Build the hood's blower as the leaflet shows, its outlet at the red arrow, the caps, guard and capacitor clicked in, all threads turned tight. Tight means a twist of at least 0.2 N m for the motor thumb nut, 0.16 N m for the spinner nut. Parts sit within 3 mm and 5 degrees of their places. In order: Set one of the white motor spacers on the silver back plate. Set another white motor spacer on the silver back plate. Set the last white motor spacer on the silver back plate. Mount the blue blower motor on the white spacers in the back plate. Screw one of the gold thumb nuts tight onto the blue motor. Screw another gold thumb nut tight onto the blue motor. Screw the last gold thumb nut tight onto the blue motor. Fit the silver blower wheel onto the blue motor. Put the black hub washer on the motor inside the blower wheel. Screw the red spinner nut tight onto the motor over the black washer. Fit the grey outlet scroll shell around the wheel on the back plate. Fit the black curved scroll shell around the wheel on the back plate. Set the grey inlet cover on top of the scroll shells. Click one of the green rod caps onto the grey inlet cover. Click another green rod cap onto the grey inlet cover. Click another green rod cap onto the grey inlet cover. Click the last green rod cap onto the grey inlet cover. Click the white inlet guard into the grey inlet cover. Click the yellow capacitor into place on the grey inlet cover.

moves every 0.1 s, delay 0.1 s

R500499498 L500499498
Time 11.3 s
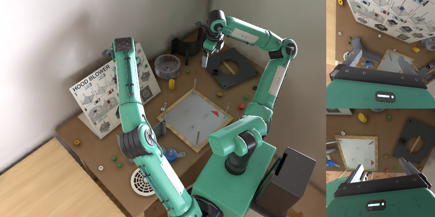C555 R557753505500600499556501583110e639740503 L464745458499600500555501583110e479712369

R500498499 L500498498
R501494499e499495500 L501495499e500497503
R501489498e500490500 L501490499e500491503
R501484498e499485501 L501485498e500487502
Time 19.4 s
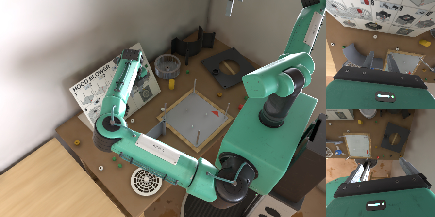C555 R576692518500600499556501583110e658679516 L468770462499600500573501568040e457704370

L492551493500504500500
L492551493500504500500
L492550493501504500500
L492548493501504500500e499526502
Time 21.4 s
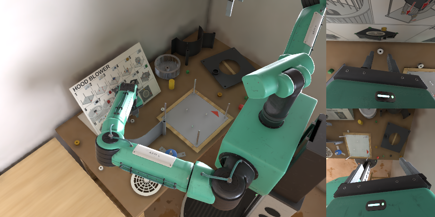C555 R576692518500600499556501583110e658679516 L461811458500600499580500560040e455726370

L499514499
L499509499501500501500
L500504499
L500503498500500500460
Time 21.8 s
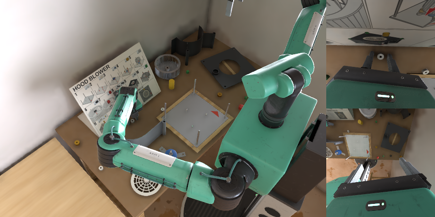C555 R576692518500600499556501583110e658679516 L460817458499600500580501560040e456729370

hold
hold
hold
hold
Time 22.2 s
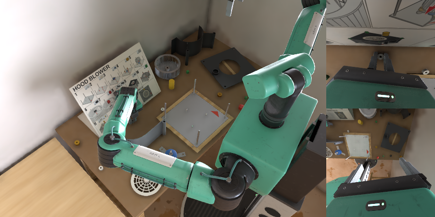C555 R576692518500600499556501583110e658679516 L460817458499600500580501560018e456730371

hold
L501489499e500493501
L504475501e500484501
L515463507e501478504
L529462512
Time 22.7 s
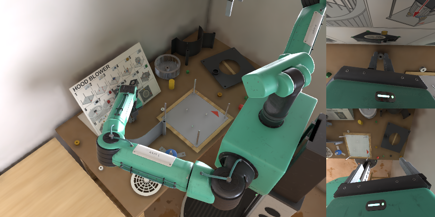C555 R575692518500600499555501583110e659678517 L461810459500600500580501560018e456723371

L540472518
L546482522
L548493521e515496529
L547496520e516498529
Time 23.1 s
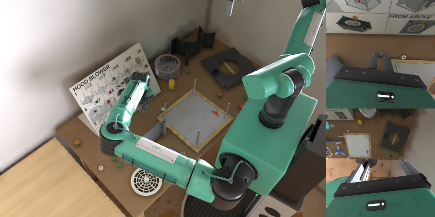C555 R576692518500600499556501583110e658679516 L480800467499600499580501560018e461719381

L549497517e517501529
L552497514e517501526
L554498510e518498525
L555498505
